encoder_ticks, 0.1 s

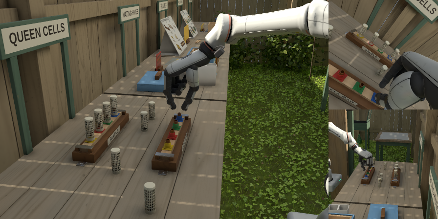R joints 40 0 100 16 62 -72, 546 -264 107, 5 0 -100, 100 3 5, 5, tips 21 47 176, 22 85 178, 9 62 105, -14 57 94, -30 55 85. Torso joints 301. Camera 365 719 471, 21 -91 -36, -97 -23 0
2506,2043,3191,2224,2755,1226,5,21,47,176,22,85,178,9,62,105,-14,57,94,-30,55,85,301

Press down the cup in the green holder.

2472,2010,3237,2224,2720,1264,5,21,47,177,21,85,178,9,62,105,-14,57,94,-30,55,84,301
